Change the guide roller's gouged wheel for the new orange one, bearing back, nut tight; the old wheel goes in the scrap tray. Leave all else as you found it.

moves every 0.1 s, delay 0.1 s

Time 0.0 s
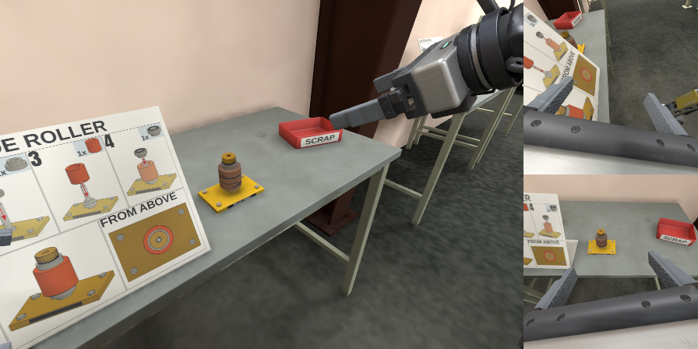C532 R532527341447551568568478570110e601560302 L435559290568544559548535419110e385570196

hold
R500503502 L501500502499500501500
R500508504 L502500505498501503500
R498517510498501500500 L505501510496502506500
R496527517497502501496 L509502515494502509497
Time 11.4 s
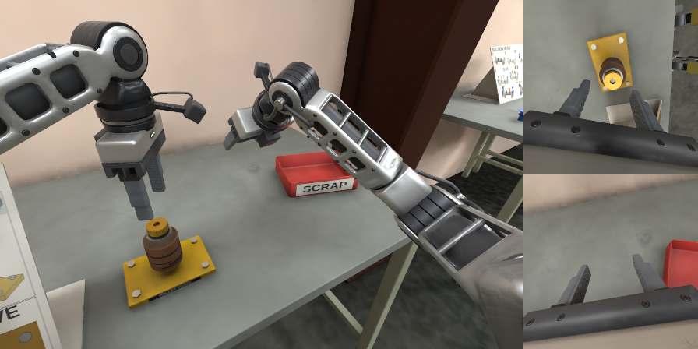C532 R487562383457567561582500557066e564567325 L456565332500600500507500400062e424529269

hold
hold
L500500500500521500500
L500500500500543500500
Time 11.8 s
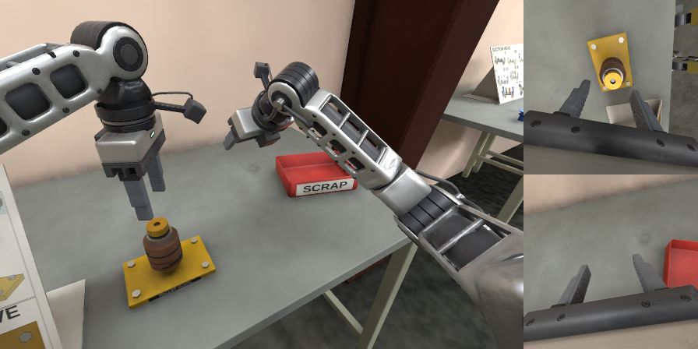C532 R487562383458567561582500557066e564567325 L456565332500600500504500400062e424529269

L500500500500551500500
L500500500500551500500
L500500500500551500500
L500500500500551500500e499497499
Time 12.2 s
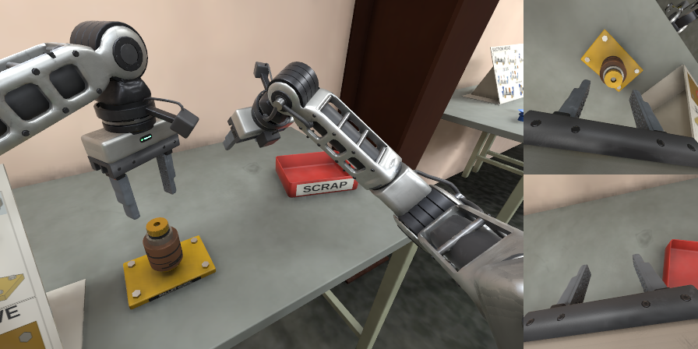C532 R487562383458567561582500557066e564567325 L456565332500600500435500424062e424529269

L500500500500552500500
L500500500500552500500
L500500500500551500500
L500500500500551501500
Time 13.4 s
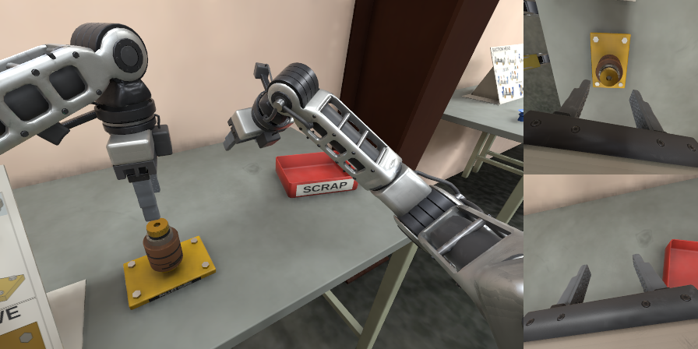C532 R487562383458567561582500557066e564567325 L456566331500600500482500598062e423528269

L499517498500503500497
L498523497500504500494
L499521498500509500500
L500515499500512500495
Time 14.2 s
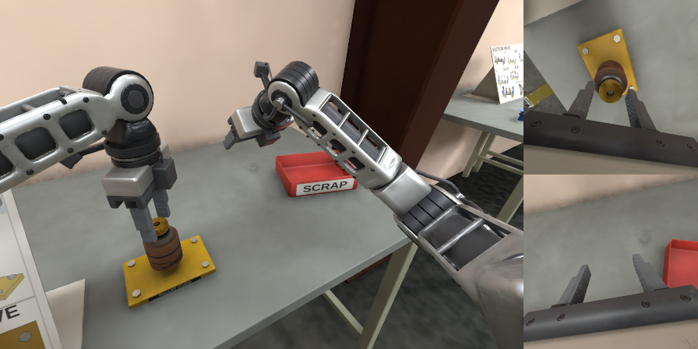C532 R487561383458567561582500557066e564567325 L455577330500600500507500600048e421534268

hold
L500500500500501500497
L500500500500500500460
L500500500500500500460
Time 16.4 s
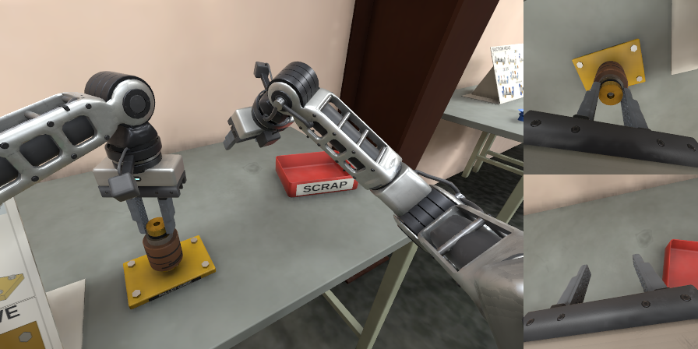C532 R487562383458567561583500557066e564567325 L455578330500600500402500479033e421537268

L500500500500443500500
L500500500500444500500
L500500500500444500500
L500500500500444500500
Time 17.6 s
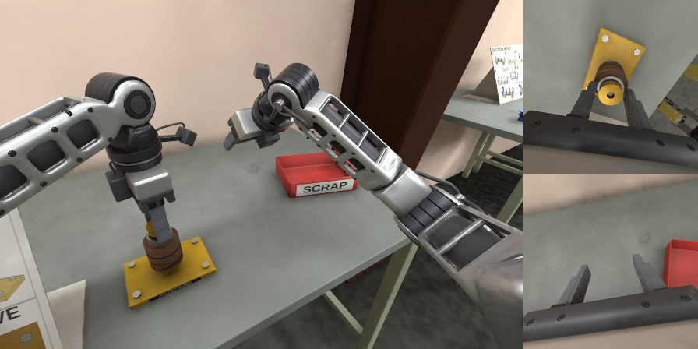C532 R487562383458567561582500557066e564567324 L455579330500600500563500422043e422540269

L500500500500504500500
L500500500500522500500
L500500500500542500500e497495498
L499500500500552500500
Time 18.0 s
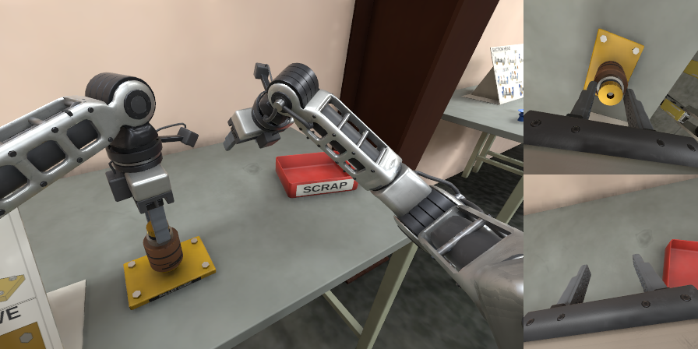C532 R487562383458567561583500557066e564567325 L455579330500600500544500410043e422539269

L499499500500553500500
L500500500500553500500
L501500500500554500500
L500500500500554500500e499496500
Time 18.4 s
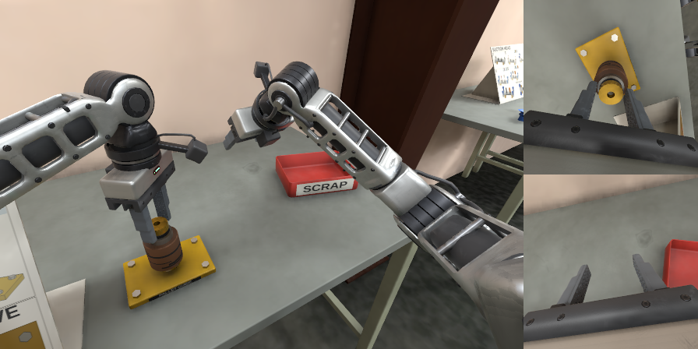C532 R487561383458567561583500557066e564567325 L455578330500600500467500405043e421538268

L500500500500554500500
L500500500500554500500
L500500500500554500500
L500500500500553500500e499496500
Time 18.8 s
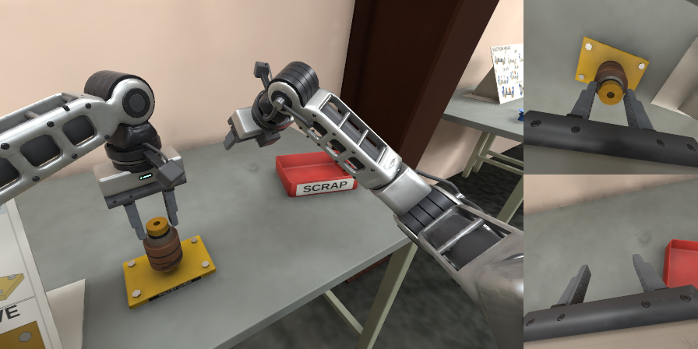C532 R487561383458567561582500557066e564567325 L455578330500600500409500458043e421537268

L500500500500553500500
L500500500500554500500
L500500500500554500500
L500500500500554500500
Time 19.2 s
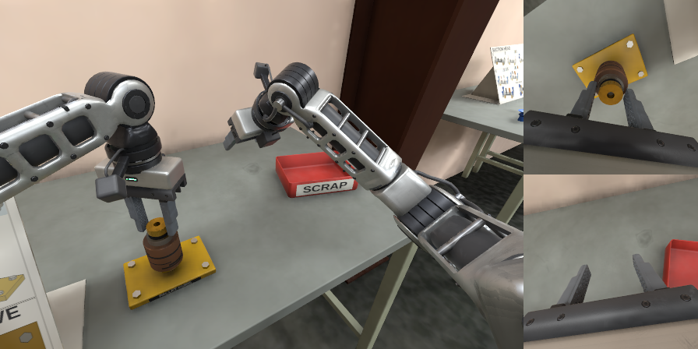C532 R487562383458567561582500557066e564567325 L455578330500600500407500536043e421536268

Re500501500 L500500500500553500500e500496500
L500500500500553501500
L499500500500554501500
L500500500500554500500
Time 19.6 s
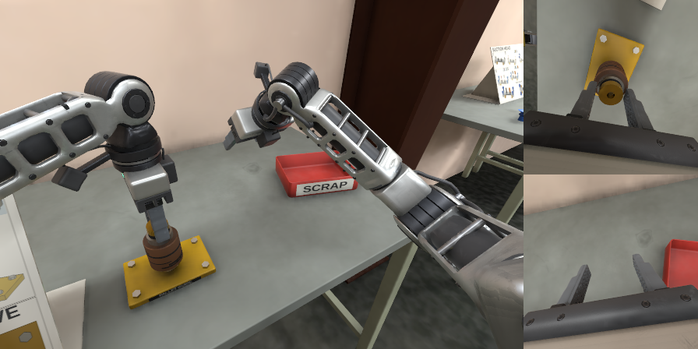C532 R487562383458567561583500557066e564567325 L455578330500600500460500592043e421535268

L500500500500554500500
L500500500500554500500e499497499
L500500500500553500500
L500500500500553500500
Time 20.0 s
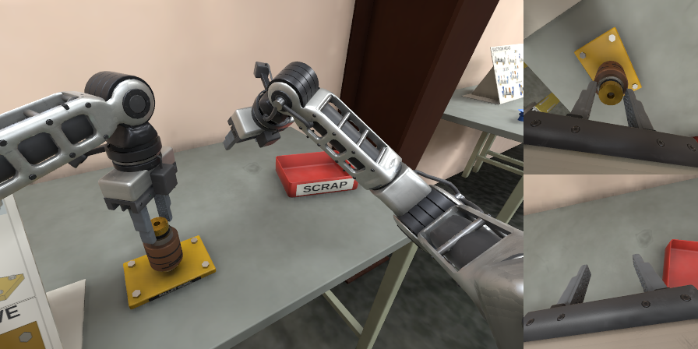C532 R487562383458567561583500557066e564567325 L455578330500600500539500592043e420535268

L500500500500554500500
L500500500500554500500
L500500500500554500500e499496499
L500500500500553500500
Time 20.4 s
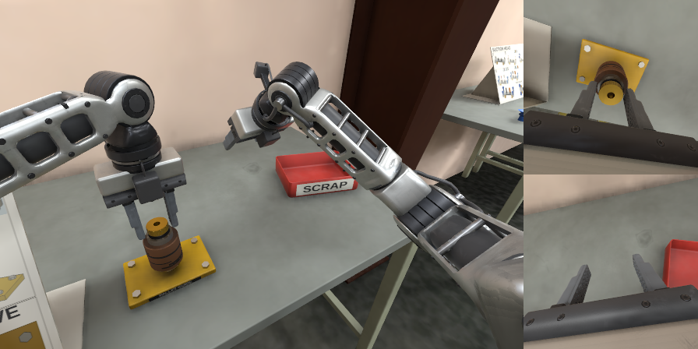C532 R487562383458567561582500557066e564567325 L455578330500600500593500536043e420534268

L500500500500550500500
L500500500500532500500
hold
hold
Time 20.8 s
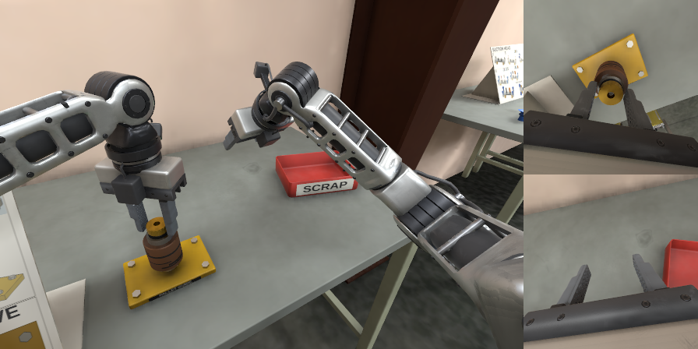C532 R487562383458567561582500557066e564567325 L455578330500600500598500479043e420534268

L500500500500500500460
L500500500500500500460
L500500500500500500466
hold
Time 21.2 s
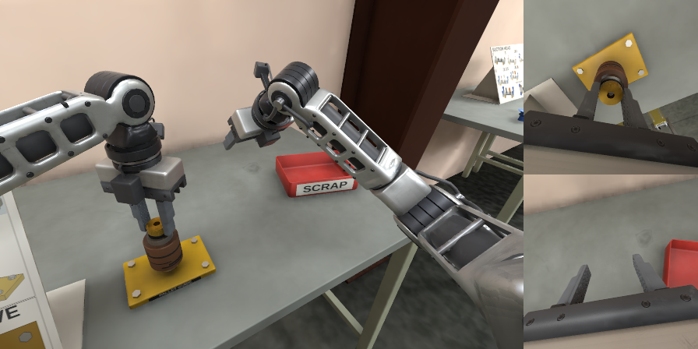C532 R487561383458567561582500557066e564567325 L455578330500600500598500479033e420534268

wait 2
L500500500500476500500
L500500500500453500500
L500500500500445500500e500498500
L500500500500444500500
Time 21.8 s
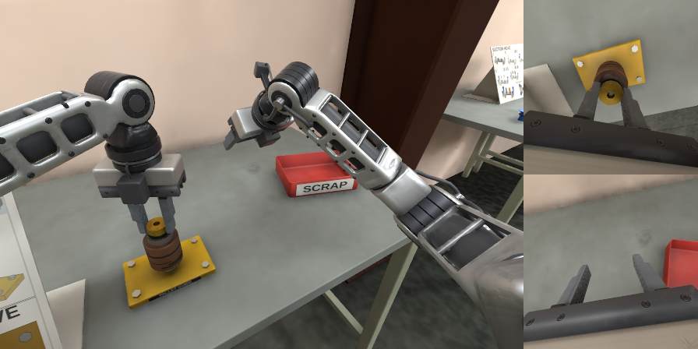C532 R487562383458567561582500557066e564567325 L455578330500600500597500523033e420534268

L500500500500444500500
L500500500500444500500
L500500500500444500500
L500500500500444500500e501499501
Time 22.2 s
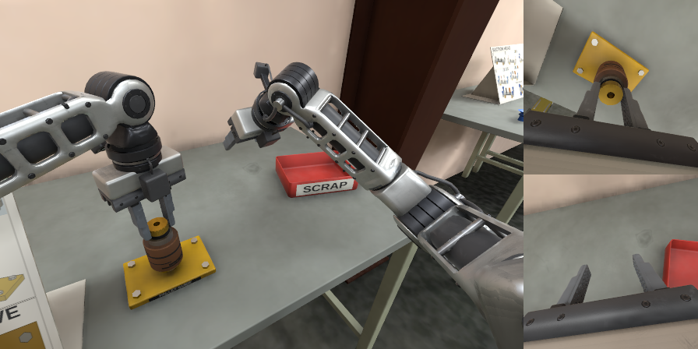C532 R487562383458567561582500557066e564567325 L455578330500600500549500587033e421535268

L500500500500444500500
L500500500500444500500
L500500500500444500500
L500500500500444500500e500500499
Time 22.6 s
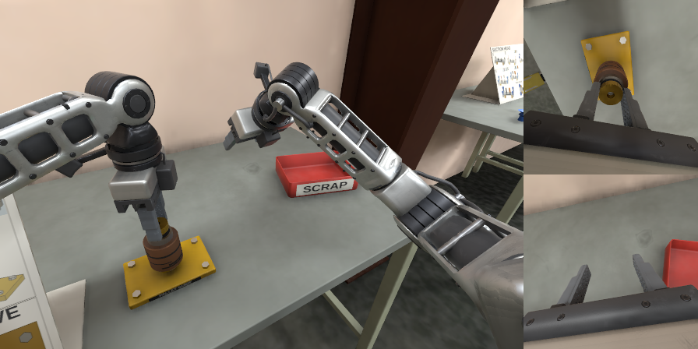C532 R487562383458567561582500557066e564567325 L455578330500600500468500595033e421536268

L500500500500444500500
L500500500500444500500
L500500500500443500500
L500500500500443500500e500501501
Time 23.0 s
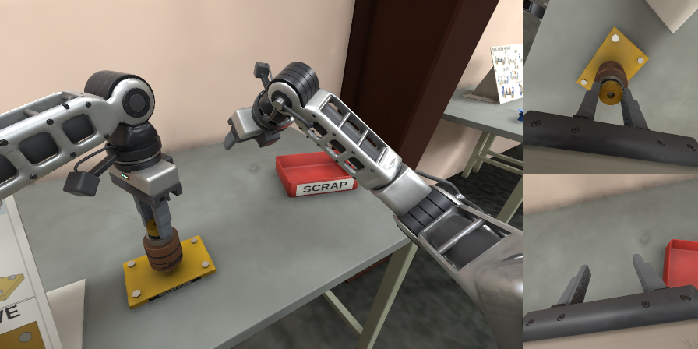C532 R487562383458567561583500557066e564567325 L455578330500600500408500540033e421536268

L500500500500444500500
L500500500500444500500
L500500500500444500500
L500500500500444500500e500501500
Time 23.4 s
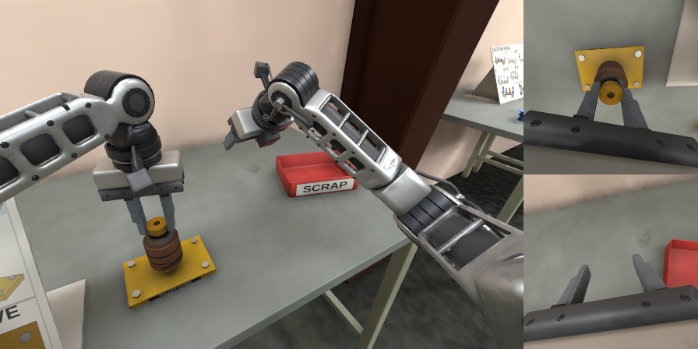C532 R487562383458567561583500557066e564567325 L455578330500600500409500458033e421537268

L500500500500444500500
L500500500500444500500
L500500500500444500500e500501500
L500500500500444500500
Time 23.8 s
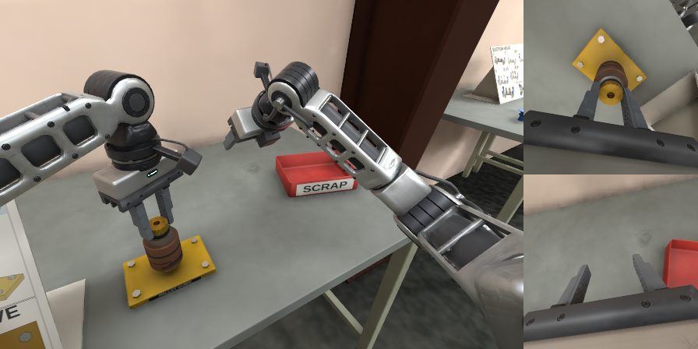C532 R487562383458567561582500557066e564567325 L455578330500600500470500405033e421538268

L500500500500444500500
L500500500500446500500
L500500500500457500500
L500500500500471500510e500500500
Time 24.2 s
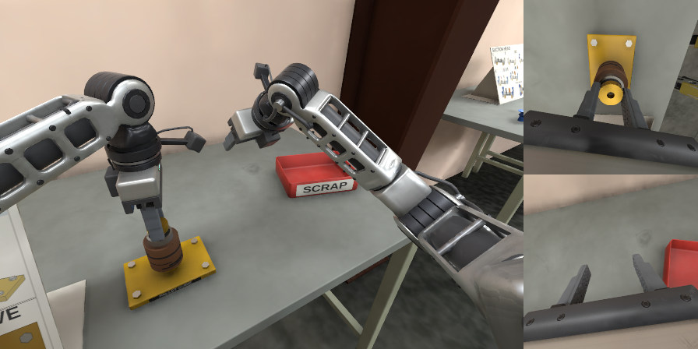C532 R487562383458567561582500557066e564567324 L455578330500600500547500412033e422540269

L500500500500485500500
hold
hold
L500500500500504500500
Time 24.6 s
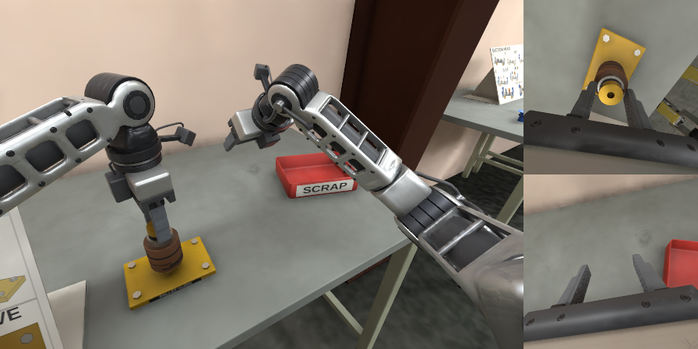C532 R487562383458567561583500557066e564567324 L455579330500600500563500423043e422540269

L500500500500522500500
L500500500500542500500
L500500500500552500500
L500500500500554500500e499496500
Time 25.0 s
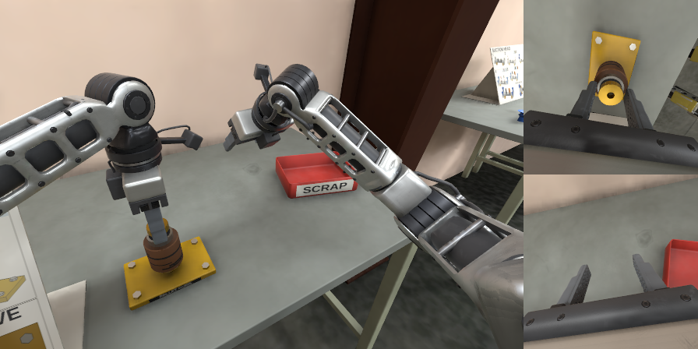C532 R487562383458567561583500557066e564567324 L455579330500600500526500404043e421540268

L500500500500554500500
L500499500500554500500
L500500500500554500500
L500500500500553500500e499496500
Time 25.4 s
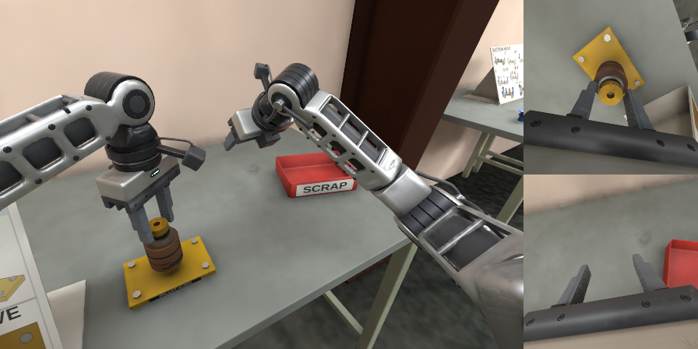C532 R487562383458567561582500557066e564567324 L455578330500600500449500414043e421538268

L500500500500553500500
L500500500500554500500
L500500500500554500500
L500500500500554500500e499496500
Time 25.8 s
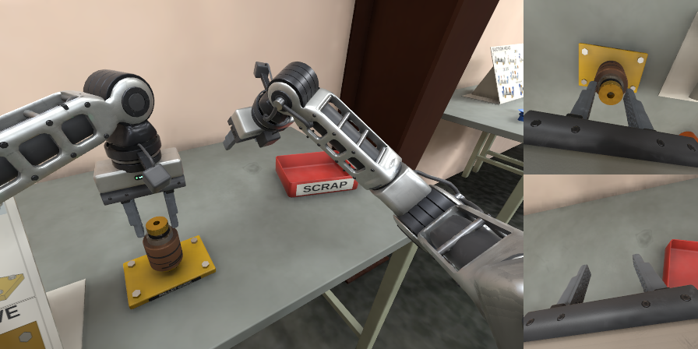C532 R487562383458567561582500557066e564567325 L455578330500600500403500477043e421537268

L500500500500553501500
L500500500500553501500
L500500500500554500500
L500500500500554500500
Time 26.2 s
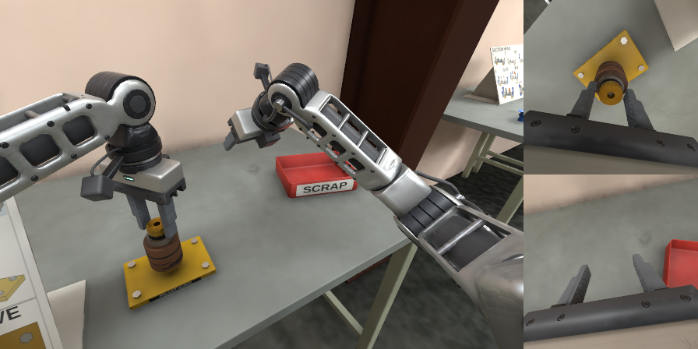C532 R487562383458567561582500557066e564567324 L455578330500600500416500553043e421536268

Re500501500 L500500500500554500500e500496500
L500500500500554500500
L499500500500553500500
L500500500500553500500
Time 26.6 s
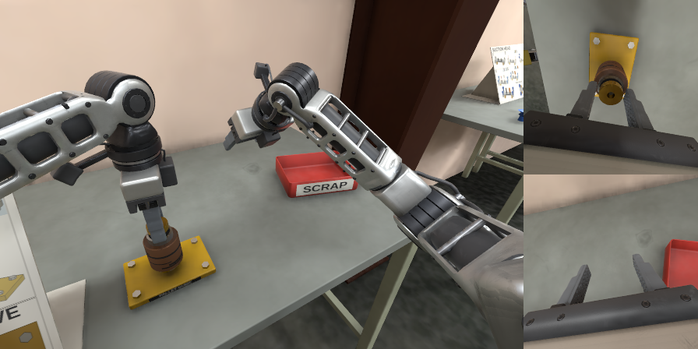C532 R487562383458567561582500557066e564567325 L455578330500600500480500598043e420535268

L500500500500554500500
L500500500500554500500e500497500
L500500500500553501500
L500500500500553501500
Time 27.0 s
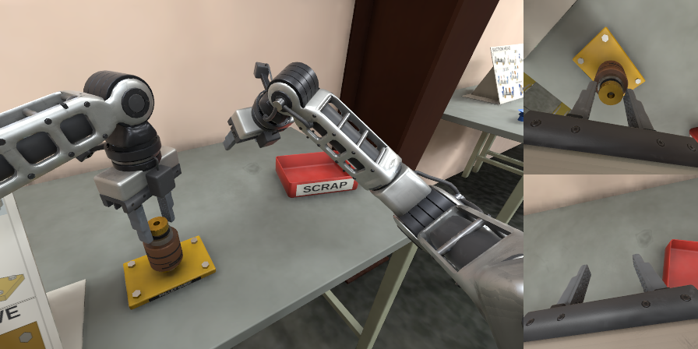C532 R487561383458567561582500557066e563567325 L455578330500600500556500583043e420534268

L500500500500554500500
L500500500500554500500
L500500500500554500500e499497499
L500500500500550500500
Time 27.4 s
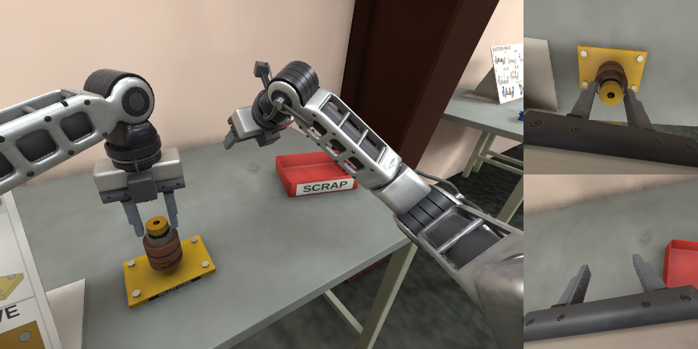C532 R487561383458567561582500557066e563567325 L455578330500600500598500517043e420534268

L500499501500531500500
L500500500500511500500
L500500500500502500500
L500500500500500500460
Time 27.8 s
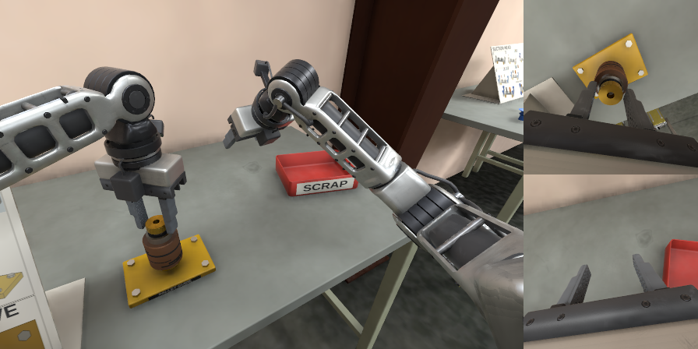C532 R487561383458567561583500557066e563567325 L455577330500600500598500479043e420533268

L500500500500500500460
L500500500500500500460
hold
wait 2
L500500500500476500500
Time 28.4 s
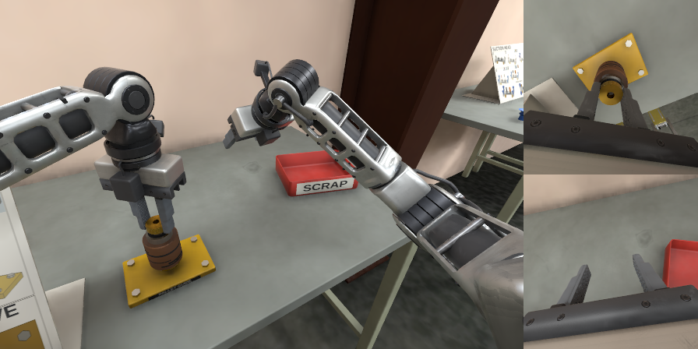C532 R487561383458567561582500557066e563567325 L455577330500600500598500479032e420533268

L500500500500453500500
L500500500500445500500e500499500
L500500500500444500500
L500500500500444500500
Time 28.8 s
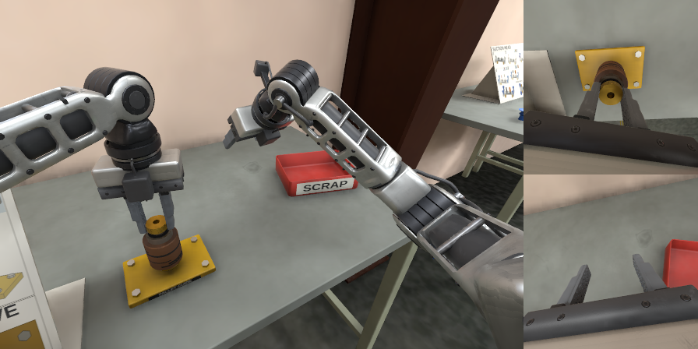C532 R487562383458567561582500557066e564567325 L455578330500600500591500542032e421534268

L500500500500444500500
L500500500500444500500e500498500
L500500500500444500500
L500500500501444500500
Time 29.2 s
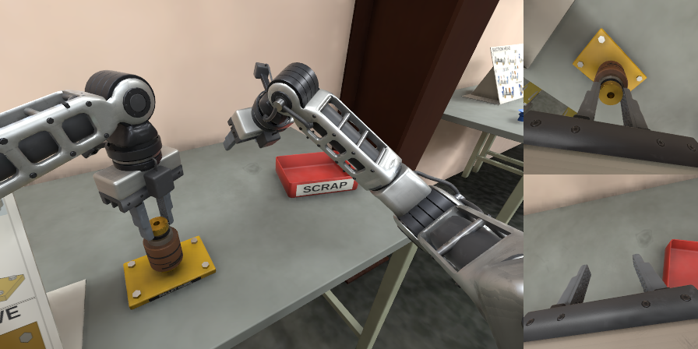C532 R487562383458567561582500557066e564567324 L455578330500600500529500596032e421535268

L500500500500444500500
L500500500500444500500
Re500500501 L500500500501444500500e499500500
L500500500500444500500
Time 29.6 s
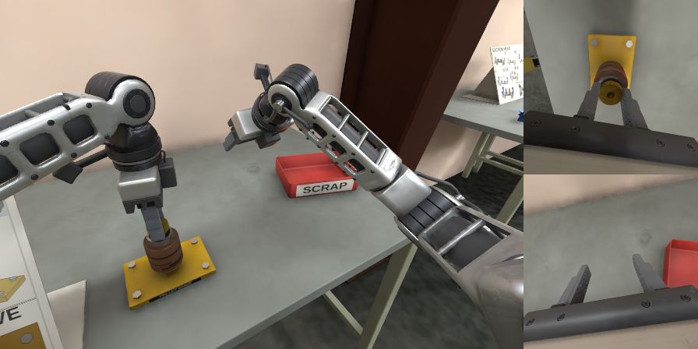C532 R487562383458567561582500557066e564567325 L455578330500600500449500586032e421536268

L500500500500444500500
L500500500500444500500
L500500500500443500500e500501501
L500500500500443500500
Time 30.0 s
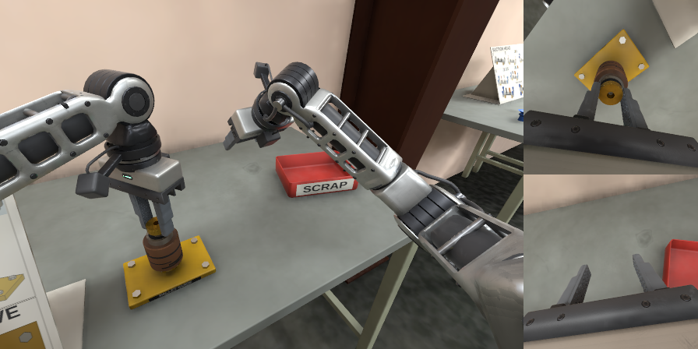C532 R487562383458567561583500557066e564567325 L455578330500600500402500520032e421536268

L500500500500444500500
L500500500500444500500
L500500500500444500500e500499501
L500500500500444500500
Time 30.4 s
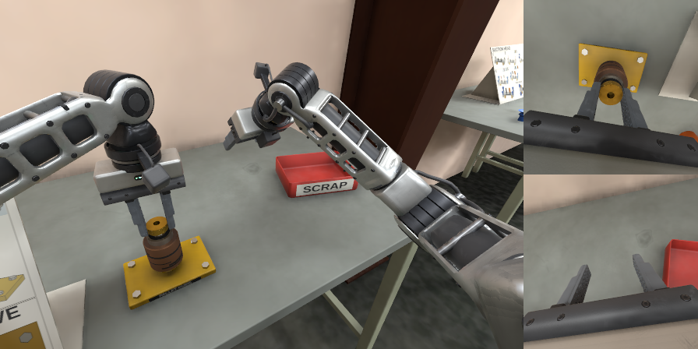C532 R487562383458567561583500557066e564567325 L455578330500600500420500440032e421537268

L500500500500444500500
L500500500500444500500
L500500500500444500500
L500500500500444500500e501501501
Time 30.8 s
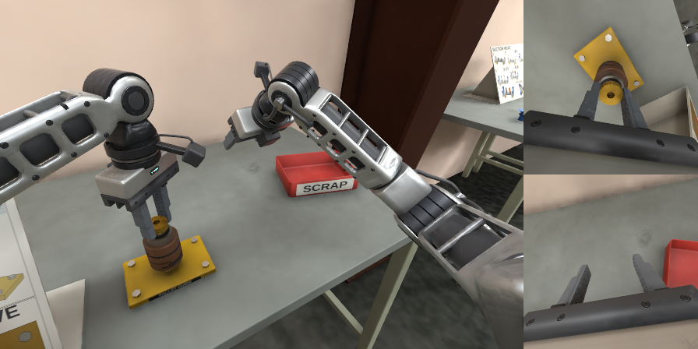C532 R487561383458567561583500557066e564567325 L455577330500600500490500400032e421538268

L500500500500446500500
L500500500500457500500
L500500500500471500511
L500500500500485500500
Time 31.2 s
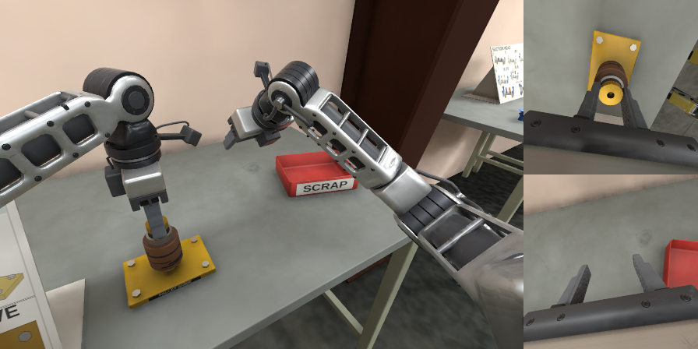C532 R487561383458567561582500557066e564567325 L455577330500600500557500418032e422539269

hold
hold
L500500500500504500500
L500500500500522500500
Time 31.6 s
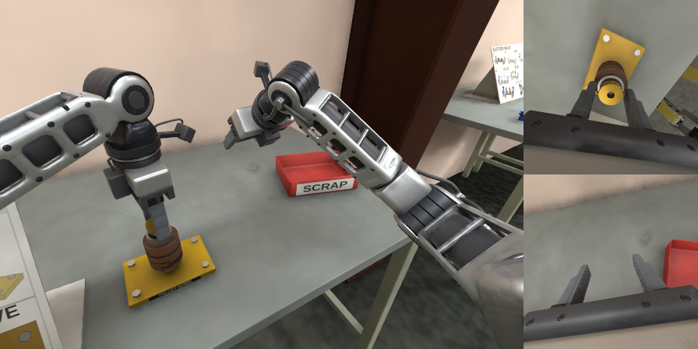C532 R487561383458567561582500557066e564567325 L455577330500600500563500422043e422539269

L500500500500542500500e498495499
L500500500500552500500
L500500500500554500500
L500500500500554500500
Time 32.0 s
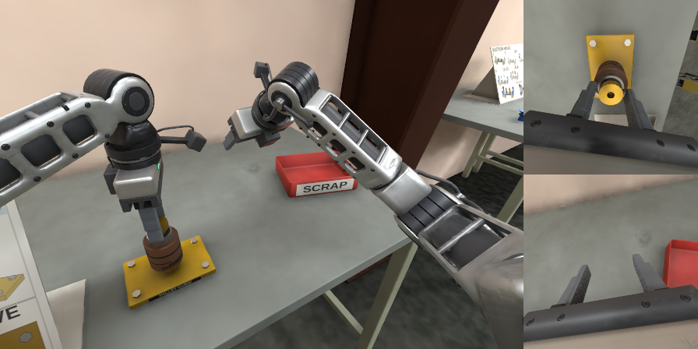C532 R487562383458567561582500557066e564567325 L455578330500600500507500400043e421538268

L500500500500554500500
L500500500500554500500
L500500500500553500500e499495500
L500500500500553500500
